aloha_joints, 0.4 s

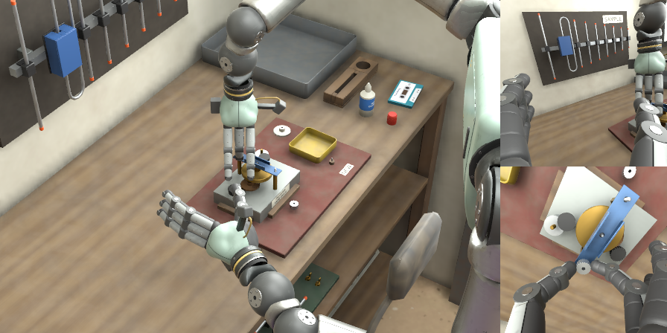R joints 111 31 -125 95 -65 16 50, 568 -209 113, 1 1 -100, -20 98 0, 17, tips 0 -18 145, 23 85 142, 0 16 147, -23 87 141. L joints 0 9 5 114 -49 0 101, 577 72 224, 66 -74 14, -70 -67 -24, 126, tips 0 76 145, 23 -74 147, 0 -74 147, -23 -74 147. Torso joints 679. Base. Camera 278 1133 1249, 15 -74 -65, -98 -18 -1
[-0.001, 0.156, 0.086, 1.992, -0.863, -0.006, 1.755, 1.00, 0.000, 0.076, 0.145, 0.023, -0.074, 0.147, 0.000, -0.074, 0.147, -0.023, -0.074, 0.147, 1.935, 0.546, -2.178, 1.649, -1.127, 0.271, 0.875, 0.13, 0.000, -0.018, 0.145, 0.023, 0.085, 0.142, 0.000, 0.016, 0.147, -0.023, 0.087, 0.141, 0.679, 0.000, 0.000, 0.000]

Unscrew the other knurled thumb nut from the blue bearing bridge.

[-0.001, 0.156, 0.086, 1.992, -0.863, -0.006, 1.755, 1.00, 0.000, 0.076, 0.145, 0.023, -0.074, 0.147, 0.000, -0.074, 0.147, -0.023, -0.074, 0.147, 1.951, 0.548, -2.170, 1.651, -1.143, 0.285, 0.874, 0.11, 0.000, -0.016, 0.144, 0.023, 0.090, 0.139, 0.000, 0.015, 0.146, -0.023, 0.092, 0.138, 0.679, 0.000, 0.000, 0.000]
